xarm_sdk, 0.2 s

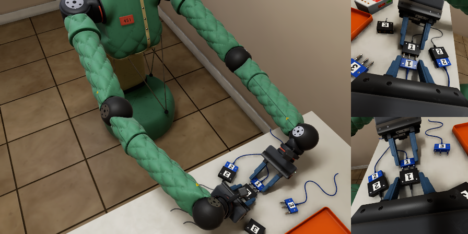R 1094 -102 18, -6 82 -56, 100 8 0, 49. L 1089 -36 21, 6 -81 -59, -100 -7 0, 44. Camera 1292 -493 915, -52 33 -79, 54 84 -1
right.set_servo_cartesian([1093.8, -101.8, 18.1, -180.0, -55.7, 94.3])
right.set_gripper_position(380)
left.set_servo_cartesian([1089.2, -36.2, 21.1, -180.0, -54.2, -85.9])
left.set_gripper_position(339)

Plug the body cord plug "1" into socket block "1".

right.set_servo_cartesian([1093.8, -101.4, 18.0, -179.8, -55.6, 94.2])
right.set_gripper_position(305)
left.set_servo_cartesian([1089.8, -45.8, 21.9, -180.0, -54.2, -85.9])
left.set_gripper_position(262)
